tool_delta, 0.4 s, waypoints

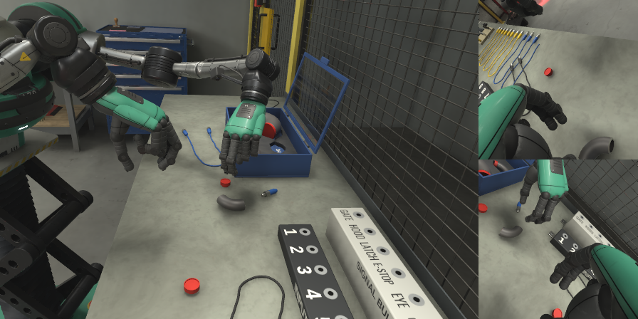R -142 267 507, 1 100 1, 96 -1 28, 38, tips 15 20 125, 24 73 125, 7 73 125, -10 41 65, -22 39 59. L 10 343 662, 1 100 0, 35 0 94, 38, tips 15 -21 125, 24 -73 125, 7 -73 125, -10 -40 66, -22 -39 60. Base. Camera 462, 2 45 89, 100 -5 0

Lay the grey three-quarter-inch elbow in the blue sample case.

R500500500500500500501t500499500r500500500l500500499 L507500607500500499499t500500500i500500500m500500500r500500500l500500500 B500500500
